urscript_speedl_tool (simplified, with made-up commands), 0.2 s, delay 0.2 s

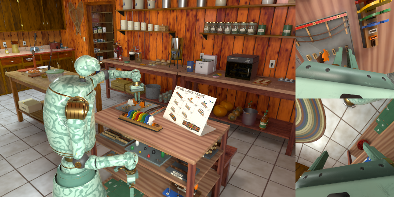R -97 951 1052, 0 100 0, -15 0 99, 110. L -86 628 1735, 5 99 -10, -91 0 -41, 16. Base. Camera 1569, 0 34 94, 100 0 0

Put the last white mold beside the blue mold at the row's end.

right: speedl(in_tool([0.000, 0.000, 0.000, 0.00, 0.00, 0.00]), a=5)
right: rq_move(0)
left: speedl(in_tool([-0.230, -0.057, -0.013, 0.16, 0.09, -0.93]), a=5)
left: rq_move(218)
set_base([0.000, 0.000, 0.00])
